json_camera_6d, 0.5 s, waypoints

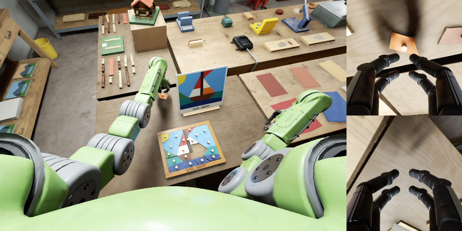R 537 64 724, 0 47 88, -57 72 -38, 17, tips 18 -16 147, 18 17 146, -18 17 146, -18 -17 147. L -75 -184 908, 1 28 96, -100 -5 2, 17, tips 18 17 146, 18 -17 147, -18 -17 146, -18 17 147. Base. Head 0 62. Camera 781, 0 -47 -88
{"right": {"position": [0.537, 0.064, 0.724], "rotation": [0.818, 0.509, -0.266, -0.575, 0.724, -0.383], "gripper": 0.017, "thumb": [0.018, -0.016, 0.147], "index": [0.018, 0.017, 0.146], "middle": [-0.018, 0.017, 0.146], "ring": [-0.018, -0.017, 0.147]}, "left": {"position": [-0.075, -0.184, 0.908], "rotation": [-0.051, 0.960, -0.275, -0.999, -0.046, 0.024], "gripper": 0.017, "thumb": [0.018, 0.017, 0.146], "index": [0.018, -0.017, 0.147], "middle": [-0.018, -0.017, 0.146], "ring": [-0.018, 0.017, 0.147]}, "base": [0.000, 0.000, 0.000], "head": [0.005, 1.081]}

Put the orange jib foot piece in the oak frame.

{"right": {"position": [0.537, 0.064, 0.725], "rotation": [0.819, 0.508, -0.267, -0.574, 0.723, -0.383], "gripper": 0.017, "thumb": [0.018, -0.017, 0.147], "index": [0.018, 0.016, 0.147], "middle": [-0.018, 0.017, 0.146], "ring": [-0.018, -0.017, 0.147]}, "left": {"position": [-0.074, -0.168, 0.929], "rotation": [-0.051, 0.961, -0.273, -0.999, -0.046, 0.024], "gripper": 0.016, "thumb": [0.018, 0.016, 0.146], "index": [0.018, -0.016, 0.146], "middle": [-0.018, -0.017, 0.146], "ring": [-0.018, 0.015, 0.147]}, "base": [0.000, 0.000, 0.000], "head": [0.007, 1.079]}
